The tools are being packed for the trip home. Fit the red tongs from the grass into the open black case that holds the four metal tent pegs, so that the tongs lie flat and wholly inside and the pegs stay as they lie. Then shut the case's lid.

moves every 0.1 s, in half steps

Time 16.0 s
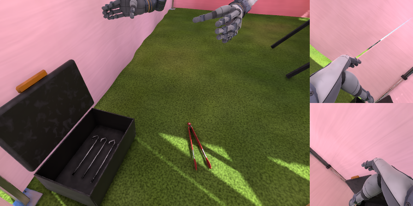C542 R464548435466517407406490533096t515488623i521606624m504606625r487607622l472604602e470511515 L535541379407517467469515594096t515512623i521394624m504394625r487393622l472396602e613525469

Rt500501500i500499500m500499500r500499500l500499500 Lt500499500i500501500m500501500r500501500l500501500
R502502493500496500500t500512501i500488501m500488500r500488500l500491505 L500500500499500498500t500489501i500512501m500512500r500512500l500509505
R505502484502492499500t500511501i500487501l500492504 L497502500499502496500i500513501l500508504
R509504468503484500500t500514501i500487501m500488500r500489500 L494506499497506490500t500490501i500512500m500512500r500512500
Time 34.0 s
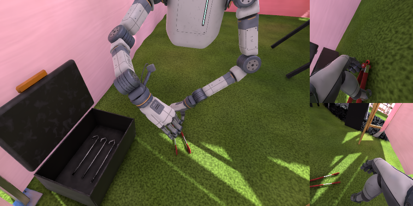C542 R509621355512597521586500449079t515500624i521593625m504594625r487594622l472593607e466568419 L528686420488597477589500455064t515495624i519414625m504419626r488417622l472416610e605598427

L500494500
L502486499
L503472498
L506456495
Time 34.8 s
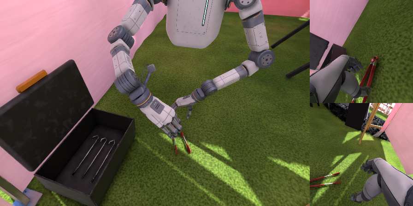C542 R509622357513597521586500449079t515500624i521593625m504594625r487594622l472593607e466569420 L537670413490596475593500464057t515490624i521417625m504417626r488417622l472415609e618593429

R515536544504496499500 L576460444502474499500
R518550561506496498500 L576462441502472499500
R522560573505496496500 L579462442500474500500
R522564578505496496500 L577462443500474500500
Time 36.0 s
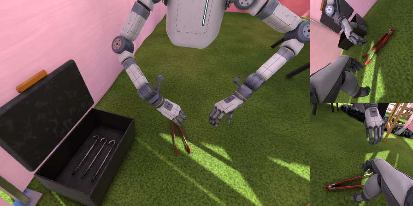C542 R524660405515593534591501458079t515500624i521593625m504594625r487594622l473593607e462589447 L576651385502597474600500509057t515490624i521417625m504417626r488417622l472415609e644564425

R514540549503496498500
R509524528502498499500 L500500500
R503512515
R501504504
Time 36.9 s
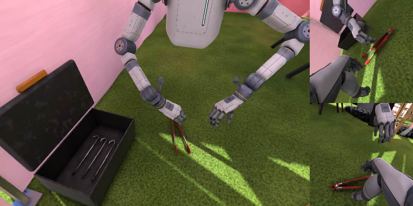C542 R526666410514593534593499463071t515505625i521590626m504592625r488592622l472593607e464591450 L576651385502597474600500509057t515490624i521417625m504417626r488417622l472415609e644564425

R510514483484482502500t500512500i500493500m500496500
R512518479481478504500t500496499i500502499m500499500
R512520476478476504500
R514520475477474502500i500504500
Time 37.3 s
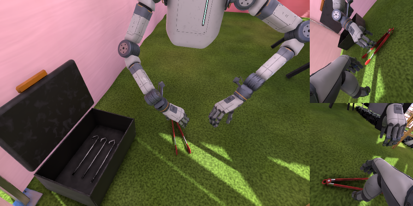C542 R528670405508597521598497480071t515504624i521590625m504590625r488592622l473593607e469592446 L576651385502597474600500509057t515490624i521417625m504417626r488417622l472415609e644564425

R512522476477474502500t500497500
R512522476476472505500
R512522476476472505500
R513522478478476504500
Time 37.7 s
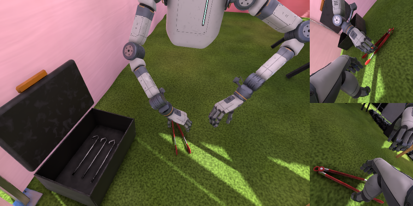C542 R531675399502600505600498500073t515503624i521591625m504591625r488592622l472593607e475593441 L576651385502597474600500509057t515490624i521417625m504417626r488417622l472415609e644564425

R512524479480478503500
R508526484484480502500
R506528488488486501500
R502528493493492500500
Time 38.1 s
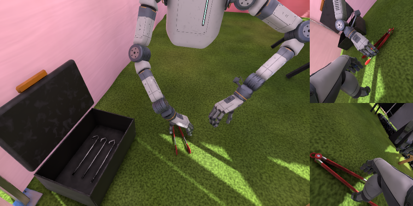C542 R532681395501600494599500513073t515503624i521591625m504591625r488592622l472593607e482594438 L576651385502597474600500509057t515490624i521417625m504417626r488417622l472415609e644564425

R500528497
R502528499497500500500
R502526499
R500518500
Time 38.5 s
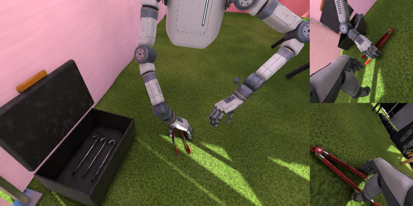C542 R533687395501600493599500514073t515503624i521591625m504591625r488592622l473593607e488594436 L576651385502597474600500509057t515490624i521417625m504417626r488417622l472415609e644564425

R500510500
R498506501
hold
hold
R498498501t500505500i500495500m500495500r500496500l500490502
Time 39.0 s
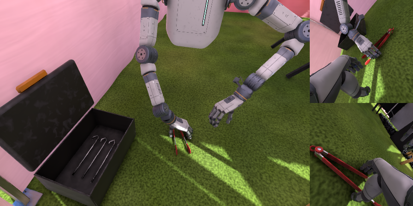C542 R533687395502600493599499514073t515502624i521590625m504591625r488592622l473593607e490594436 L576651385502596474600500509057t515490624i521417625m504417626r488417622l472415609e644564425

R498492501
R498492501t500505500i500495500m500495500r500496500l500491501
Rt500505500i500495500m500495500r500496500l500495500
R500498500t500505500i500495500m500495500r500496500l500496500
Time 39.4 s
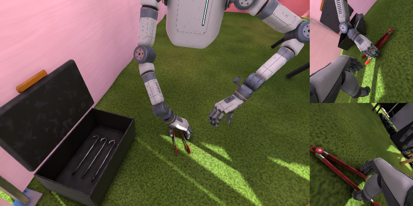C542 R532686395501600493599500514062t515508624i521585625m504585625r488587622l473582609e488594437 L576651385502597474600500509057t515490624i521417625m504417626r488417622l472415609e644564425

Rt500505500i500495500m500495500r500496500l500495500
Rt500505500i500495500m500495500r500495500l500495500
Rt499500500i500495500m500495500r500495500l500495500
Rt500499500i500495500m500495500r500495500l500495500
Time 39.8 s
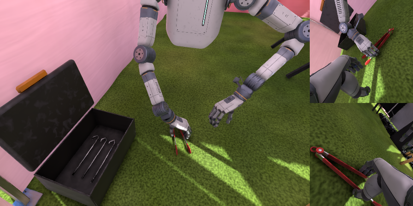C542 R532685395501600493599500514051t515512624i521578625m504578625r488581622l472576609e487594437 L576651385502597474600500509057t515490624i521417625m504417626r488417622l472415609e644564425

Ri500495500m500495500r500495500l500495500
Rt500499500i500495500m500495500r500495500l500495500
Ri500495500m500495500r500494500l500495500
Ri500495500m500500499r500494500l500495500
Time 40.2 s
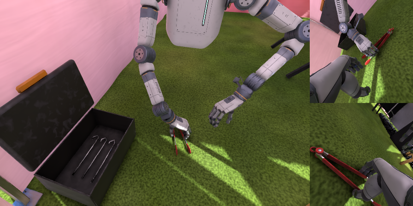C542 R532685395501600493599500514047t515510624i521572625m504573626r488575622l472570609e487594437 L576651385502597474600500509057t515490624i521417625m504417626r488417622l472415609e644564425

Ri500495500m500501500r500494500l500495500
Ri500495500r500499499l500495500
Rt500509499i500497499m500498500r500498499l500502500
Rt501523498i499493498m500494499r500497499l500503500
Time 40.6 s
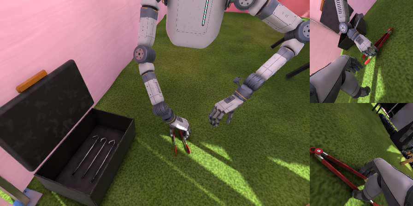C542 R532685395501600493599500514046t515510624i521568626m504574625r488572622l472565609e487594437 L576651385502597474600500509057t515490624i521417625m504417626r488417622l472415609e644564425

Rt502534493i499487495m500491497
Rt503531493i499484495m500492498r500495499
Rt503524493i499479494m500490498l500497500
Rt502513496i500482494m500492499r500497500l500493500
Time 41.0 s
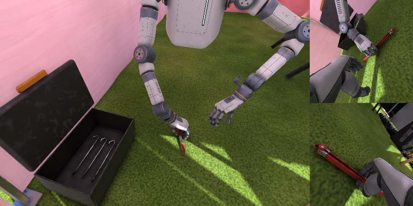C542 R532686395501600493599500514009t516537620i520559623m504563623r488567621l472567609e488594437 L576651385502597474600500509057t515490624i521417625m504417626r488417622l472415609e644564425

Rt501508498i500484495m500493499l500492500
Rt500503499i500487496m500496500l500492500
Rt501506499m500496500r500499500
Rt502510497i499490497r500498500
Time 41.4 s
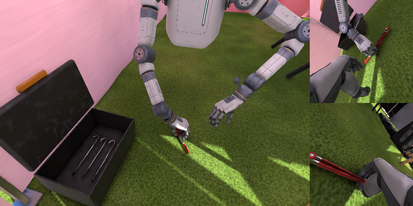C542 R532686395501600493599500514008t514533622i521554623m504558623r488566621l472559609e488594437 L576651385502597474600500509057t515490624i521417625m504417626r488417622l472415609e644564425

Rt503514496i499490497m500496500l501496500
Rt503516496i499489497m500496500
Rt503516495i499488496m500495499r500498500l501496500
R500498500t503517495i498486495m500494498l500497500
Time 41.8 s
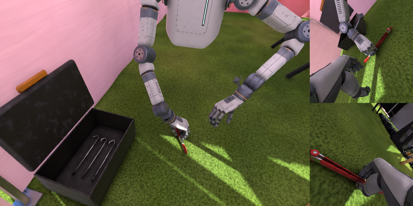C542 R532685395501600493599500514007t515533623i522554625m504556624r488564621l472555610e488594437 L576651385502597474600500509057t515490624i521417625m504417626r488417622l472415609e644564425

R500492500i498485494m500493497l500498499
R498486501501502502500t503518494r500498500l500498499
R498482504501510502500
R498482507500520500500
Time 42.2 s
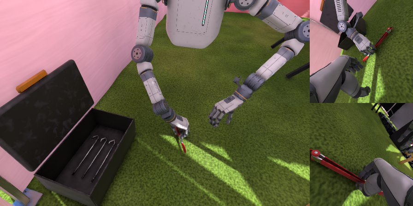C542 R532683395500600493599500511006t515532623i521553625m503555624r488561621l472552609e484594439 L576651385502597474600500509057t515490624i521417625m504417626r488417622l472415609e644564425

R494488512500528500500t503522492i499484493m501493497r500498500e457504532
R493496515500534500500t503525490i499483492m501492497r500498499e462504536
R493500518500538500500t504528488i497482492m501491496r500497499e468506538
R493500518500540500500t505529488i496484492m501490495
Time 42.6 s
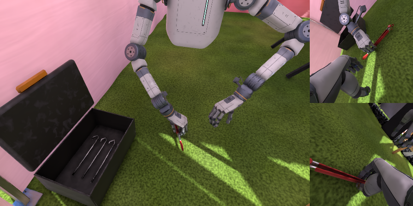C542 R531681398499600493599500487006t511532623i519551625m504555625r487560621l472551609e476595446 L576651385502597474600500509057t515490624i521417625m504417626r488417622l472415609e644564425

R493502518502538499500t509529488
R494504522502538499500t511529488i501485493
R493504525503540500500
R494504529504538499500t516530488i502488494
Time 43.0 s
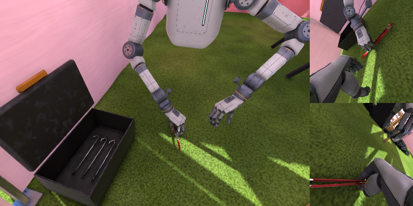C542 R529681400497600492592499460005t505532623i518548623m504556625r487565622l472551609e473597455 L576651385502596474600500509057t515490624i521417625m504417626r488417622l472415609e644564425

R495506534504540499500
R496508535506540501500t522530488i500493497m501488494r501490497
R496508535506540501500t515530489i499492496m500490496r501493498
R496506528503542500500t518530489i499496498m500491496r500491497
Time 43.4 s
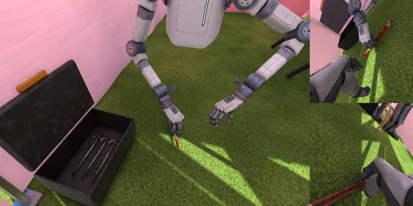C542 R527681403496600493577499437001t499532622i519541621m505556625r489571623l472551609e476600467 L576651385502596474600500509057t515490624i521417625m504417626r488417622l472415609e644564425

R497508530504542499500r499490497
R496508528504542499500t524529490i501500500r498489496
R497514527503534500500t527526492i500498499r498488496
R500524527504526502500t518519496i500499499m500493497r499491499
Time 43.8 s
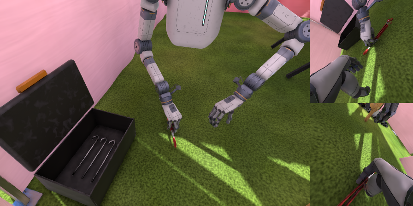C542 R525681405495600493559498420000t491538618i520538619m504555625r490579623l472551609e484601478 L576651385502596474600500509057t515490624i521417625m504417626r488417622l472415609e644564425

R503528528t509504501i500499500m500498499r499494500
R506526525506510501500t502496502i500502501m500501500r499497500l500501500
R505520521t504492502i500505501m500504500r499499500l500504500
R503516515t505491502i500506500m500506500r500502500l499506500
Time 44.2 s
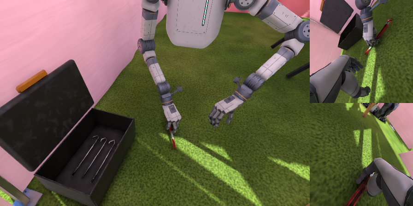C542 R525684407494600495555499416000t486537617i520538619m504556625r490580623l473552609e488602480 L576651385502596474600500509057t515490624i521417625m504417626r488417622l472415609e644564425

Rt515482505i500521504m500512500r499512499l499518501
Rt520471505i500533506m500523500r498526497l500528501
Rt525464503i500538506m500528500r497525498l500530501
Rt529469500i501526503m500521500r496524495l501520499
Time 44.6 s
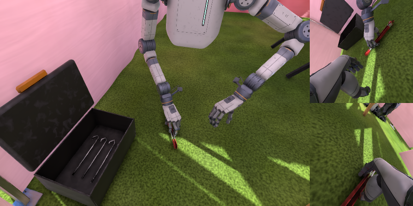C542 R526686408494600496554500416053t502507622i520571625m504579625r490604621l471580610e489602480 L576651385502597474600500509057t515490624i521417625m504417626r488417622l472415609e644564425

Rt527480498i501519500m500511500r495514496l501513498
Rt507503501m500504500r495506498l502508497
Rt495512503l503507498
Rt491513503r498489503l504505498
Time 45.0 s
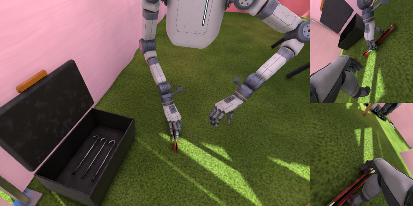C542 R526686409494600496553500415079t521496623i521589625m504590625r487619617l470591608e489602481 L576651385502597474600500509057t515490624i521417625m504417626r488417622l472415609e644564425

Rt495508502i500498500m500499500r500474504l503502499
Ri500501500m499500500r501477504
Rm500501500r500482502l500499501
Rt500503500m500501500r500485501l500498501
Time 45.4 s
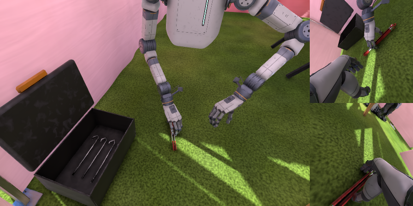C542 R526686408494600496554500416074t514501625i521590625m504590625r488600621l472593608e489602480 L576651385502597474600500509057t515490624i521417625m504417626r488417622l472415609e644564425

Rr499483500
Rt501504500r499484500l501500500
Rt502504500l500501500
Rr499491500
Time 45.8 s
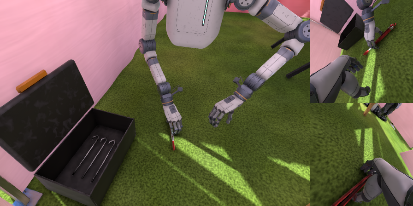C542 R526686408494600496554500416074t513502624i521590625m504591625r488588621l473592608e489602480 L576651385502597474600500509057t515490624i521417625m504417626r488417622l472415609e644564425

Rt503505500
Rr499494500
Rt504505501
R496500501r498495500
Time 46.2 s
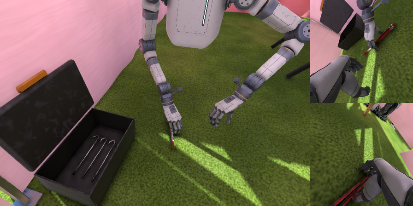C542 R526686409494600496554500416073t514502624i521590625m504591625r488588621l472592608e489602480 L576651385502597474600500509057t515490624i521417625m504417626r488417622l472415609e644564425

R491500502r498496501
R482500499r498496501
R470500497500502500500t504504500r498496501
R465500496501496502500
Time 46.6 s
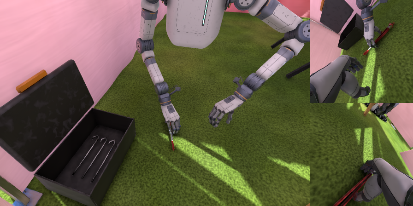C542 R523686409494600496556500417072t512504624i521590625m504591625r490591622l472592608e486601480 L576651385502597474600500509057t515490624i521417625m504417626r488417622l472415609e644564425

R462498493503490500500
R463496490506482501500t507504501r496494500
R466496490507476502500t508504501
R469494488507474502500t509504501
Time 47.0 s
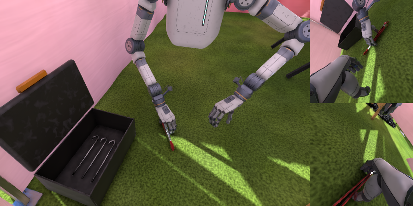C542 R516685408493600500570504429072t513504624i521590625m504591625r490591622l472592608e473599472 L576651385502597474600500509057t515490624i521417625m504417626r488417622l472415609e644564425

R472494489508474501500r495494500
R473494487509472498500t507504500r495494500
R472494486509470498500r495494499
R474494485508472497500t505503500r496495499
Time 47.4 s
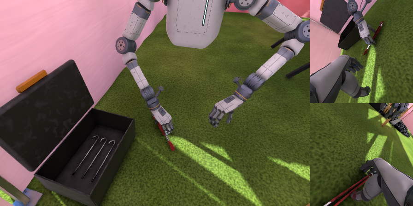C542 R511684407493600504585509448071t517505624i521590625m504591625r487589622l472592608e464593459 L576651385502597474600500509057t515490624i521417625m504417626r488417622l472415609e644564425

R475496486508474497500r497496499
R478496487508476497500t503502500r498497500
R487496489505484496500t502502500r498498500
R494496492502492499500t500501500
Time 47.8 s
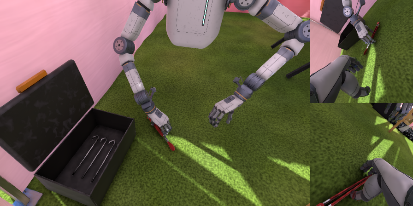C542 R507684405494599508592509462071t519505624i521590625m504591625r485588622l472592608e462591452 L576651385502597474600500509057t515490624i521417625m504417626r488417622l472415609e644564425

R496496495500496500500r499499500
Rt499500501r499500500
Rt499500501
R500500497t498501500r500501500
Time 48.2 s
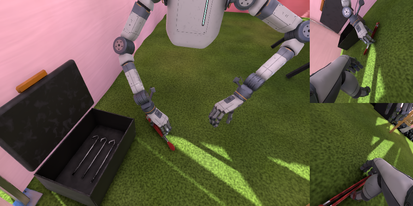C542 R507684405493599508593509464072t517504625i521590625m504591625r485589622l472592608e462591452 L576651385502597474600500509057t515490624i521417625m504417626r488417622l472415609e644564425

hold
Rt499501500r501501500
Rt499489500i500508501m500510500r500508499l500508496
Rt499488500r501510499
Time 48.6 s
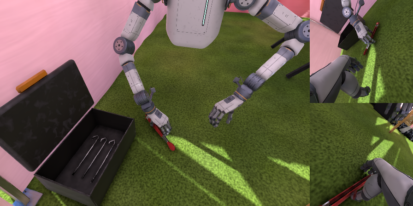C542 R507684405493599508593509463082t515499625i521596626m504596626r486594621l473595607e463591451 L576651385502597474600500509057t515490624i521417625m504417626r488417622l472415609e644564425

Ri500508500r501510499
Rr502508500
Rr501507500
Rr500502501
